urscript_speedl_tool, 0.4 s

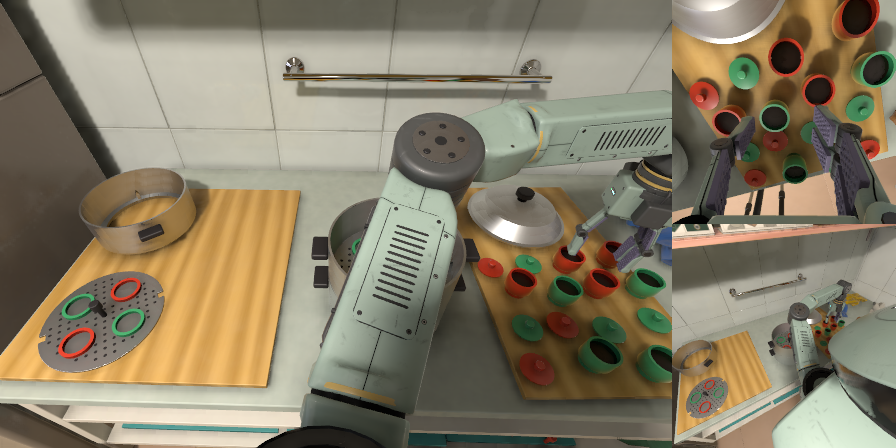R 463 422 373, 0 100 0, 93 0 -36, 64. Base. Camera 559, 0 69 72, 100 0 0

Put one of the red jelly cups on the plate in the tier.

speedl(in_tool([0.049, 0.119, 0.097, -0.01, -0.01, -0.05]), a=5)
rq_move(120)
set_base([0.000, 0.000, 0.000])
